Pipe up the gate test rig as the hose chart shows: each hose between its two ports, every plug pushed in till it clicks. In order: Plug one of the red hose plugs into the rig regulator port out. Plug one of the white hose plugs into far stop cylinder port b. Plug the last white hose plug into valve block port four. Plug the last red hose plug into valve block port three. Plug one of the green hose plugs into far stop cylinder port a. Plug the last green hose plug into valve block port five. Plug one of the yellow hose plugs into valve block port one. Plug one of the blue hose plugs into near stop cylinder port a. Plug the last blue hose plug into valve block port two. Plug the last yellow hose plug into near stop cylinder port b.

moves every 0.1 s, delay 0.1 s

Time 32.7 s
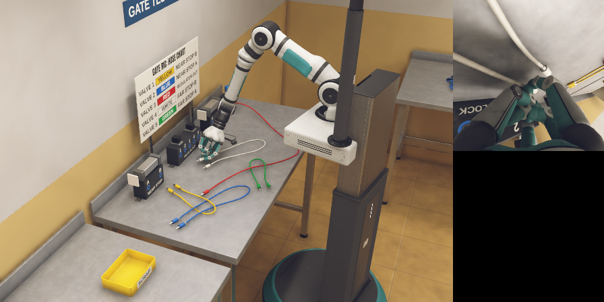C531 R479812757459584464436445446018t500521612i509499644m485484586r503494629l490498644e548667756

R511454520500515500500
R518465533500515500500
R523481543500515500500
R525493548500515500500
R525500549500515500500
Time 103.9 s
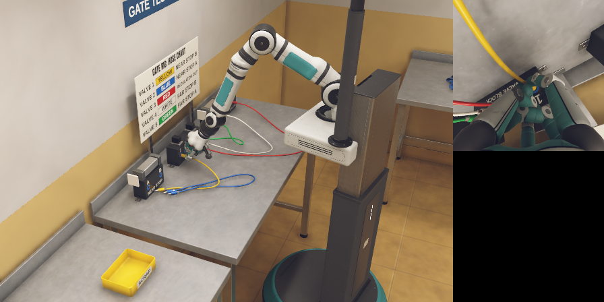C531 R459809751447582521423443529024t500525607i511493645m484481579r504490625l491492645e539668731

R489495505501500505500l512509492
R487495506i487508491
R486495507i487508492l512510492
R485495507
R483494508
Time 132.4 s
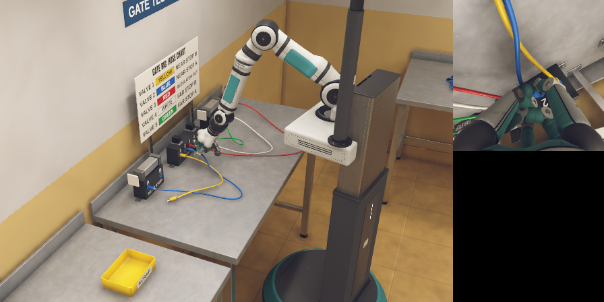C531 R470811758451584522423446534025t500525605i508503642m484481578r504490624l490504643e542665736

hold
hold
Ri488498494l514497493
Ri481498487l520496487
Ri481499486l520497487
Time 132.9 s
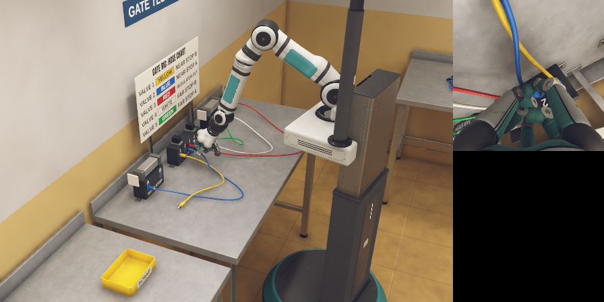C531 R470811758451584522423446534025t500525606i508503643m484481578r504490624l490504643e542665736

Ri481501486l520500486
Ri481502486
hold
Rl519501487
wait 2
R501499500500499500500
R500499501499496498500
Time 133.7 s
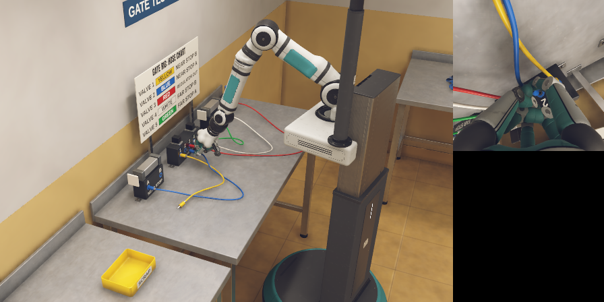C531 R470811758451584521423446534025t500525605i508500643m484481578r504490624l490502644e542665736

R499499502499495498500
R499499502499497499500
R499499501
R498498502
R497499502
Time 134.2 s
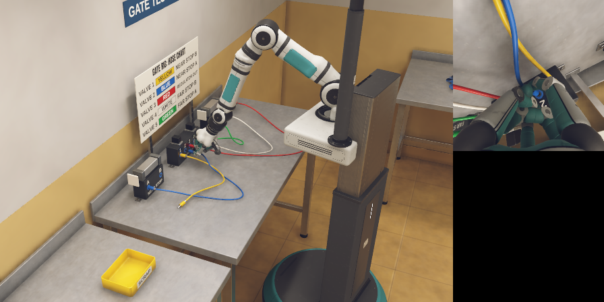C531 R469811758452586518420449530025t500525606i508500643m484481578r505489624l490502644e542665737

R496499502
R496498503
R496497503
hold
hold
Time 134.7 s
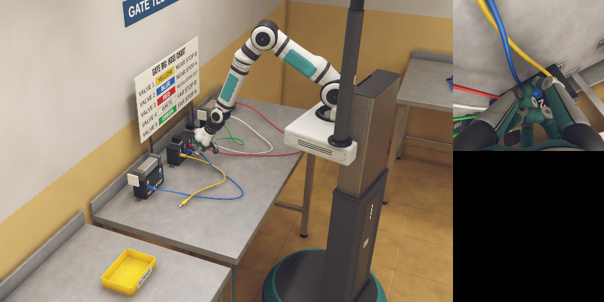C531 R467811759452586518420449530025t500525606i508499643m484481578r504490624l490500644e542666737

hold
Rl519503487
hold
R497498502501500502500
R495497503501500503500
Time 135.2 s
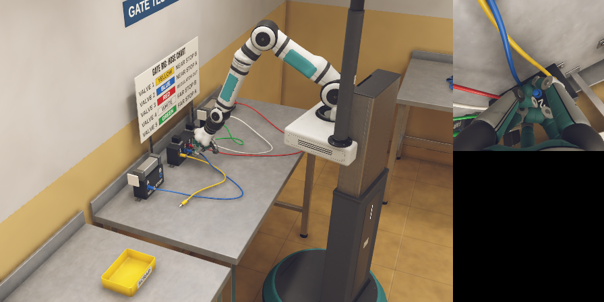C531 R467811759452586518420448530025t500525605i508498643m484481578r504490624l490499644e542666737

R494497504502500504500
R494498504502500505500
R494497503502500505500
R495497503502500504500
R498498501500500500500
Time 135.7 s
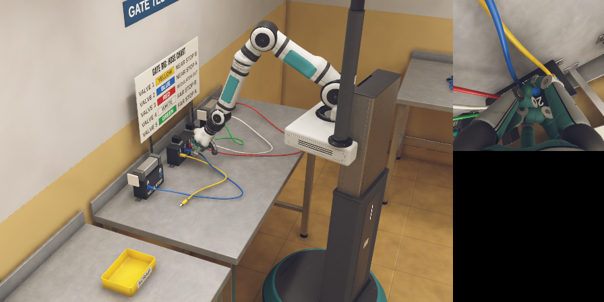C531 R465810760447582520423443529025t500525605i508495643m484481578r504490624l490497644e541667737

R501499500498500495500
R501499500498500495500
Rl519504487
R501498501i481504486
Rl520502487
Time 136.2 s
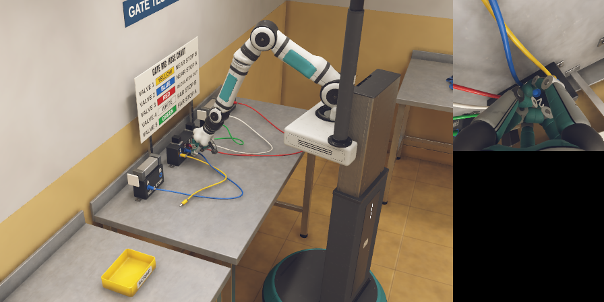C531 R466811760451586518420448530025t500525606i508498643m484481578r504489624l490499644e542666737

hold
Ri499500497l502499496
Ri509497500l491497500
hold
Ri510497501l491497500
Ri503499503l498499502
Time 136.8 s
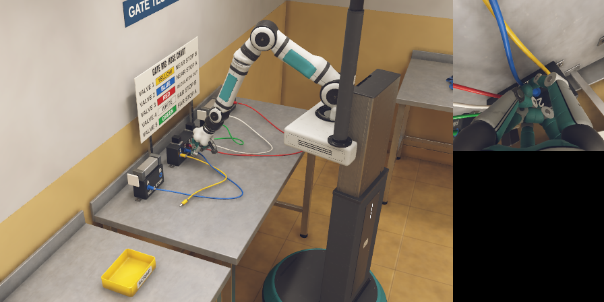C531 R465810760451585518420448530025t500525606i513496642m484481578r504490624l485497643e542666738

Ri498500502l503500502
R501499500i495501501l507500501
Ri497501501r509493484l504500501
Rl502500501
Ri499500501
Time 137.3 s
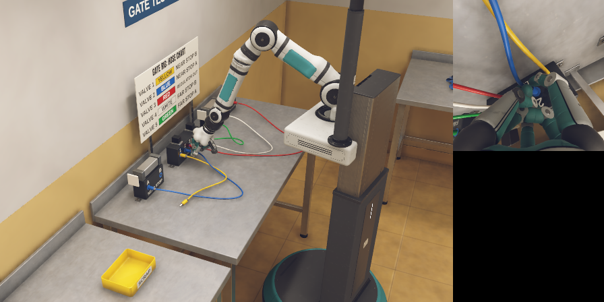C531 R465810760451585518420448530025t500525605i514496646m484481578r504490624l486496646e542666737

Ri499500501
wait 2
R502500501502503506500
R502500501504506511500
R502500500503505509500
hold
